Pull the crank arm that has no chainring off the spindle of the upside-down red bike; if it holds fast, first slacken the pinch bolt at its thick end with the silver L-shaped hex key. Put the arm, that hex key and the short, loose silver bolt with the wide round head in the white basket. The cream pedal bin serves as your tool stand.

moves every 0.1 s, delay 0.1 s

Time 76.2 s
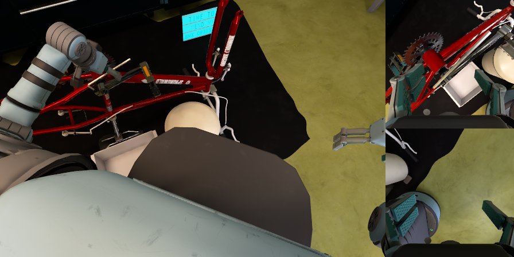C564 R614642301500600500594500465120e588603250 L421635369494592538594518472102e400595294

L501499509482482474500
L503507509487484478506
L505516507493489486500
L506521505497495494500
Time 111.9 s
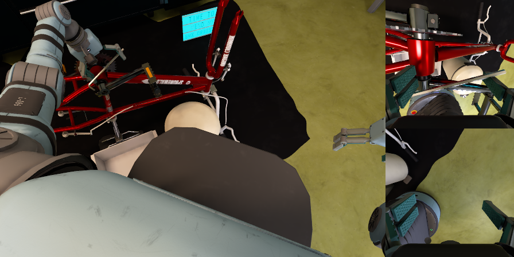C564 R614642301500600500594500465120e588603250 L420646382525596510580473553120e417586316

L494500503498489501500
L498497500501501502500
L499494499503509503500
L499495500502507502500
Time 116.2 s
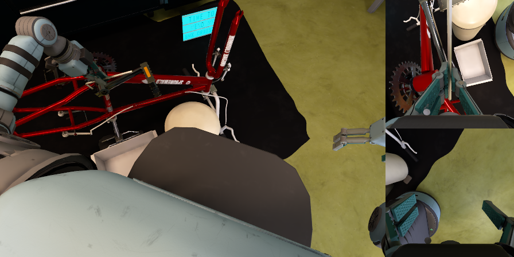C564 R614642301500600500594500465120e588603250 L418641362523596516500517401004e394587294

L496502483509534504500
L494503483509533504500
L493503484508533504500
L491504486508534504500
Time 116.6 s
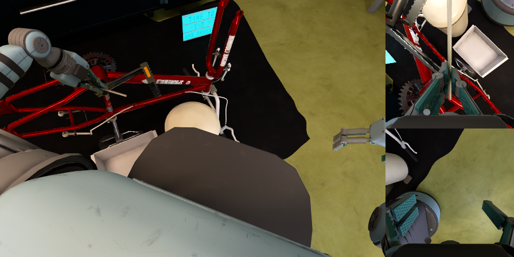C564 R614642301500600500594500465120e588603250 L417642356525595517458527413004e388582289

L489504488508533504500
L488505489509532504500
L490505491508528504500
L491503494505522503500
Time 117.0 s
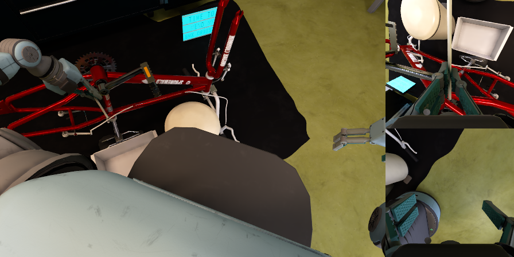C564 R614642301500600500594500465120e588603250 L412645351528595517422533446004e382573286

L495501497503512502500
L498500499501504501500
L500500499
hold
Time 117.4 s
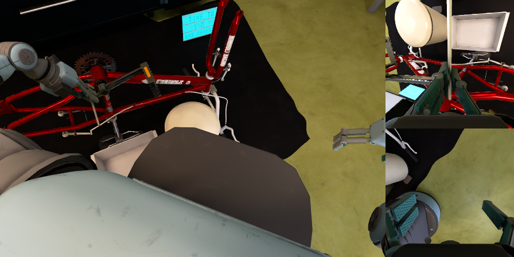C564 R614642301500600500594500465120e588603250 L411645350528595516414532460004e381570286

hold
L499501498
L499501497499500500500
L499501497
L500501499
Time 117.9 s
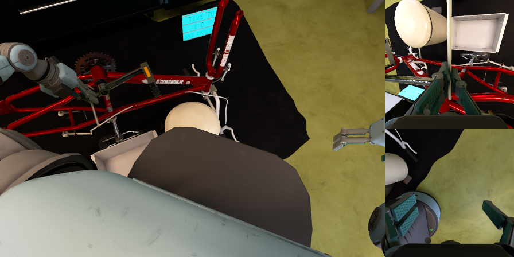C564 R614642301500600500594500465120e588603250 L410646349528595515414532460004e381570286

L500502500
hold
L501501500
hold
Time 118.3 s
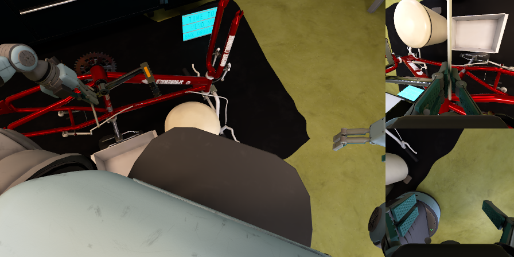C564 R614642301500600500594500465120e588603250 L410646349528595515414532460004e381571285

hold
L500501499
hold
L500501500
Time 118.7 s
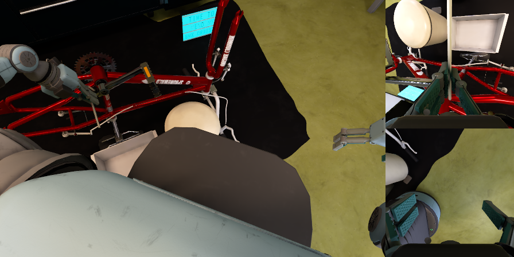C564 R614642301500600500594500465120e588603250 L410647349528595515414532460004e381571285

hold
hold
L501501500
L501501500
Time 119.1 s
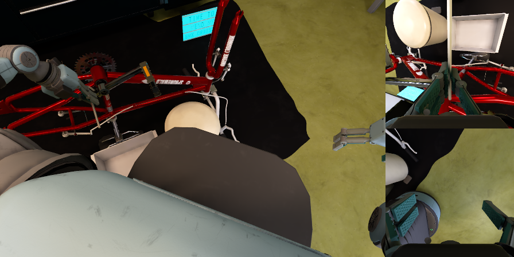C564 R614642301500600500594500465120e588603250 L410647349528595515414532460004e382572285

L501501500500500500500
L501501500
hold
hold
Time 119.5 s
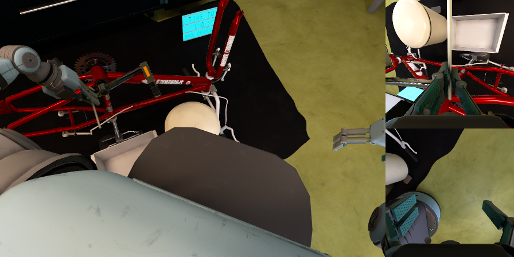C564 R614642301500600500594500465120e588603250 L411648349528595515414532460004e382573285

hold
L500500500
L501501500500500500518
hold
hold
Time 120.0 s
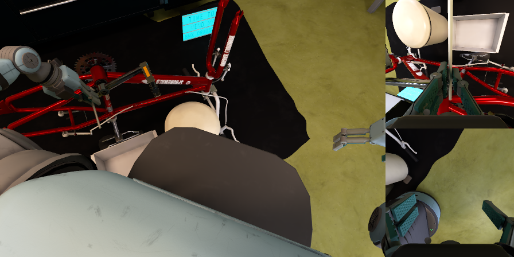C564 R614642301500600500594500465120e588603250 L411648349528595515414532460016e382574285

hold
L500500499499498500512
L501497499494486499500
L503495497489472497529
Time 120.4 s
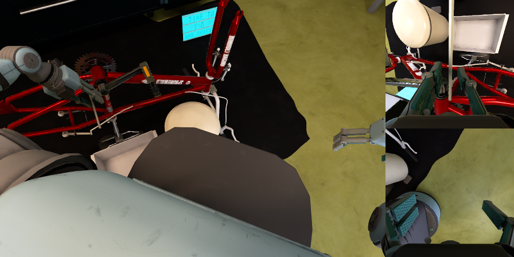C564 R614642301500600500594500465120e588603250 L411648349527595515415531457036e382574285

L505497495487462496500
L506501492487457495540
L508504490488456494538
L509505488488457494540
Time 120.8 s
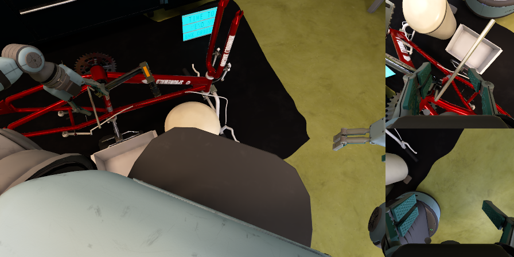C564 R614642301500600500594500465120e588603250 L414648346526596513463522410092e382573285

L509505489489463494528
L507505492491470495500
L504506496495483498500
L503507499498494499500
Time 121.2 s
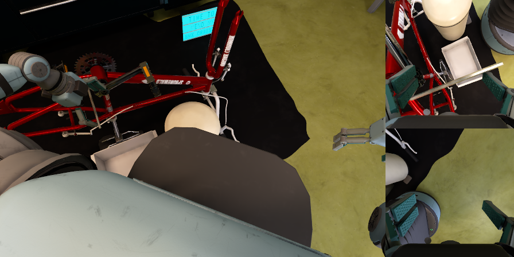C564 R614642301500600500594500465120e588603250 L416650343526596512505511401120e381573284

hold
hold
L500500500
hold
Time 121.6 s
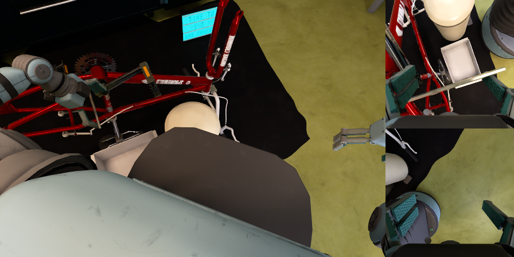C564 R614642301500600500594500465120e588603250 L417651343526596512507510401120e382576283

L500500500500499500500
L500500500499494498500
L501500502497486495500
L508497507494477494500
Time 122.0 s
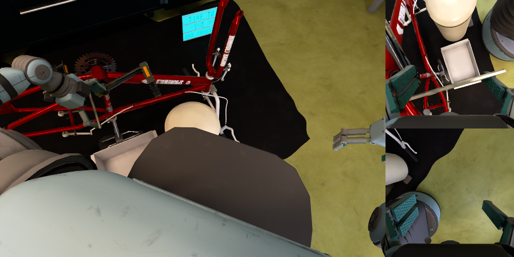C564 R614642301500600500594500465120e588603250 L417651343528595512513509401120e382576283

L516493514492469495500
L518492519490465495500
L517492521490466495500
L514493523491467495500
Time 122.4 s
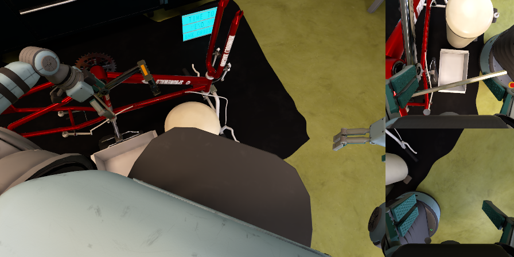C564 R614642301500600500594500465120e588603250 L423648349529595512553495415120e386583285

L512494525492467495500
L508495526491467495500
L505496527491467494500
L501497527491466495500
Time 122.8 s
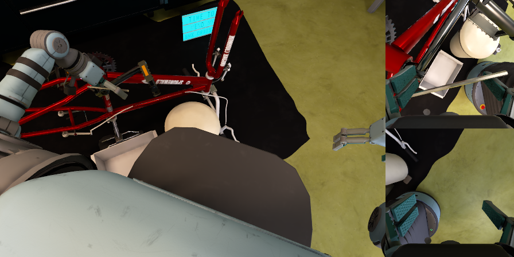C564 R614642301500600500594500465120e588603250 L427646359529595512584480450120e396592292

L498497527492466496500
L494498527492466496500
L491499526491466496500
L488500525491466496500
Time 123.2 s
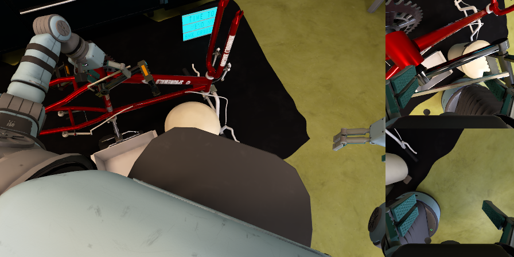C564 R614642301500600500594500465120e588603250 L426645370530595512595470497120e406594302

L487501522492468496500
L491501513495479498500
L497499504
L499496500503502502500
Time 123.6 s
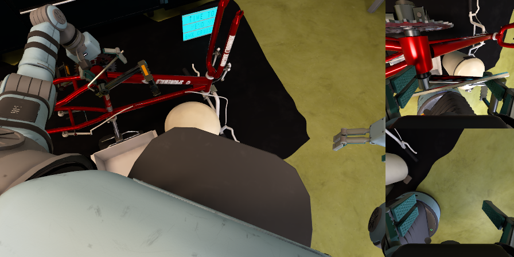C564 R614642301500600500594500465120e588603249 L422645378530595512588467533120e412589311

L499494499504508502500
L498495499503507502500
L499498500
hold
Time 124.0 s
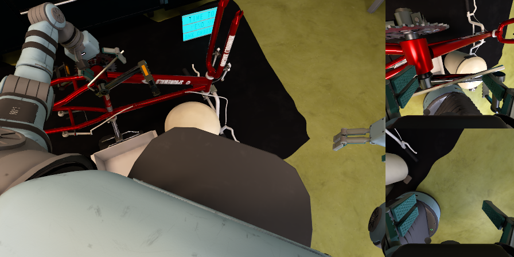C564 R614642301500600500593500465120e588603250 L422643378529595513592468525120e411590310

hold
L495485498
L491473495501501501493
L493477493502505505500
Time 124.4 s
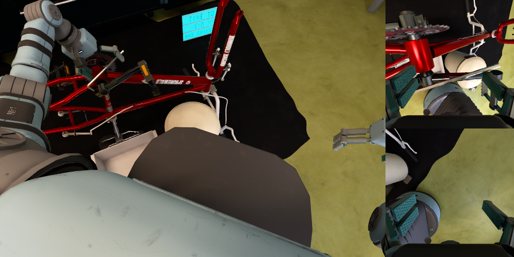C564 R614642301500600500594500465120e588603250 L420639377529595514592469525120e410589310

L497489492504509511479
L499495491507514518500
L500497490509517524463
L500500489511518526500
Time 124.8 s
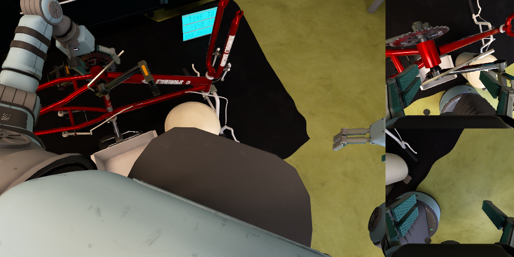C564 R614642301500600500594500465120e588603250 L419634373507598521600492505095e405591303

L500503489513518526472
L499505490514518526500
L499507490516518526475
L499506490516517526500
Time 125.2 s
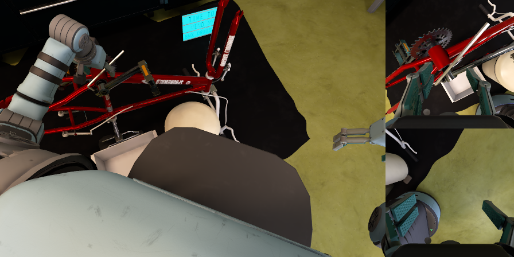C564 R614642301500600500594500465120e588603250 L418635369481590540595527484065e404597296

L498505490517516526475
L498505491517516526500
L498505492516515525484
L499504494514512522500
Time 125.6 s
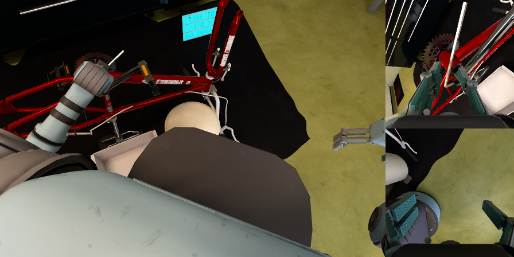C564 R614642301500600500594500465120e588603250 L417638366465566566573564475032e406607279

L500504497510509517500
L501503498506505510500
hold
hold
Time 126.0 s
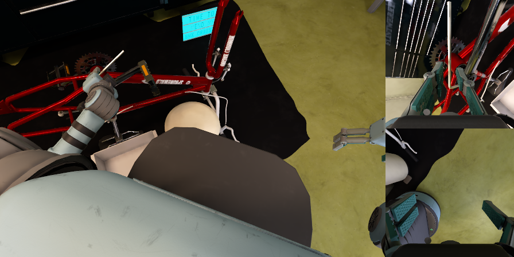C564 R614642301500600500594500465120e588603250 L417639364461550577556580477026e411613268

hold
L497502504499501499496
L495505507499502498494
L494505508
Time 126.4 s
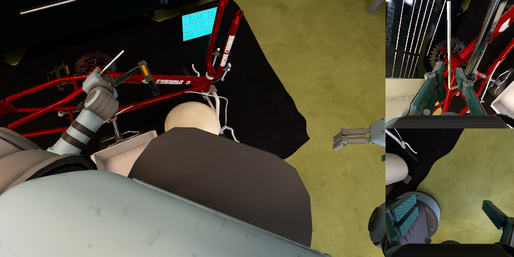C564 R614642301500600500594500465120e588603250 L416640366462551578556579476020e409612269

L496504507
L498503505
L499502503
hold
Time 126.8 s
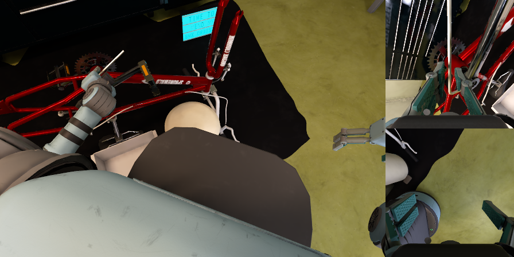C564 R614642301500600500594500465120e588603250 L415641368463551578557579476020e409611270

hold
L500500499500500500480
hold
L500500500
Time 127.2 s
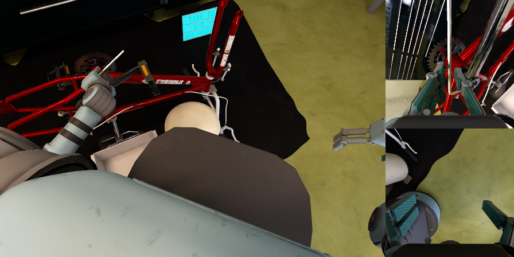C564 R614642301500600500594500465120e588603250 L415641368463551578557579476016e409611270

hold
hold
hold
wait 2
L499497499
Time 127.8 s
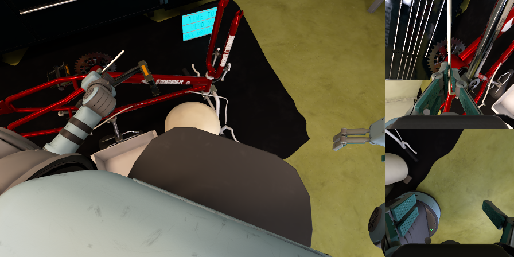C564 R614642301500600500594500465120e588603250 L415641368463551578557579476005e409611270

L498493499
L497491499
L497490497
L497491491502503502500
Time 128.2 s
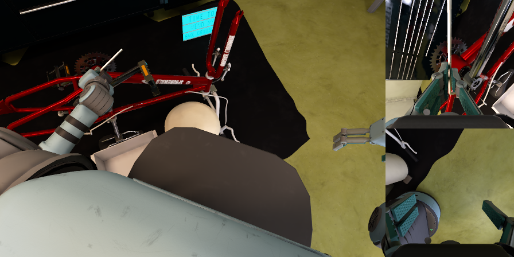C564 R614642301500600500594500465120e588603250 L414639368463551578557578475005e407610270

L498493485503505503500
L501497477505509503500
L505502472505511502500
L507505473504511501500
